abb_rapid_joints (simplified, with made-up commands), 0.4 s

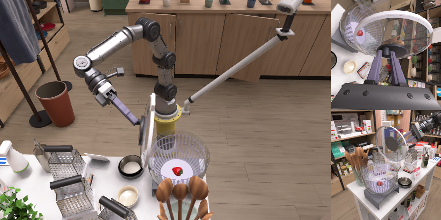R joints 43 3 18 81 61 88 8, 415 -103 321, 54 69 -48, 55 14 82, 20. Camera 915 -9 828, -74 1 -68, 1 100 0
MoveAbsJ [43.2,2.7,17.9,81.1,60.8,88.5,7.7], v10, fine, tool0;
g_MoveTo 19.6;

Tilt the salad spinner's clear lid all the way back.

MoveAbsJ [48.0,10.3,19.6,79.3,68.5,96.6,9.0], v100, fine, tool0;
g_MoveTo 0.0;
